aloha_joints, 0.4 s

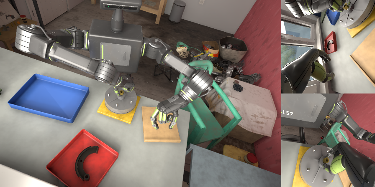R joints 121 18 -106 97 -26 65 111, 331 46 116, -1 1 -100, -66 75 1, 12, tips 16 27 124, 15 64 125, 7 45 63, -10 43 56, -22 41 51. L joints 83 51 -48 93 98 -80 -59, 540 213 173, 54 -1 -84, 1 100 0, 42, tips 15 -18 125, 24 -75 125, 7 -76 125, -10 -40 66, -22 -39 60. Torso joints 229. Base. Camera 853 12 733, -64 16 -76, 4 99 16
[1.445, 0.883, -0.842, 1.629, 1.711, -1.393, -1.036, 0.44, 0.015, -0.018, 0.125, 0.024, -0.075, 0.125, 0.007, -0.076, 0.125, -0.010, -0.040, 0.066, -0.022, -0.039, 0.060, 2.115, 0.312, -1.849, 1.687, -0.455, 1.131, 1.937, 0.13, 0.016, 0.027, 0.124, 0.015, 0.064, 0.125, 0.007, 0.045, 0.063, -0.010, 0.043, 0.056, -0.022, 0.041, 0.051, 0.229, 0.000, 0.000, 0.000]

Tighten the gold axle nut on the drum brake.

[1.445, 0.883, -0.841, 1.631, 1.711, -1.393, -1.034, 0.44, 0.015, -0.018, 0.125, 0.024, -0.075, 0.125, 0.007, -0.076, 0.125, -0.010, -0.040, 0.066, -0.021, -0.039, 0.060, 1.973, 0.059, -1.703, 1.378, -0.528, 1.715, 1.330, 0.18, 0.016, 0.024, 0.124, 0.015, 0.070, 0.125, 0.007, 0.044, 0.072, -0.010, 0.041, 0.062, -0.021, 0.040, 0.056, 0.229, 0.000, 0.000, 0.000]
